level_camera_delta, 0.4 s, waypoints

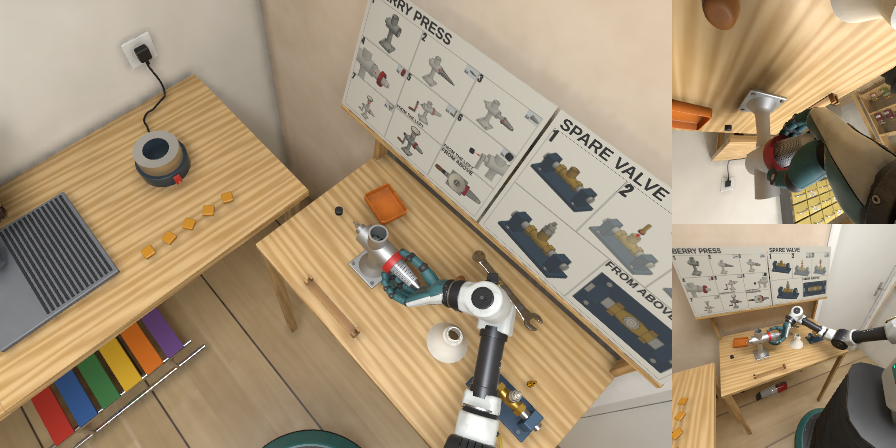R 135 990 404, -66 -1 75, -39 86 -33, 52, tips 15 13 124, 22 79 126, 4 81 126, -13 74 122, -28 76 109. Base. Camera 1968, 0 89 46, 100 0 0

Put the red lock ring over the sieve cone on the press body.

R499500501489500512505t500496500i500503500m500503500r500504500l500504500 B500500500
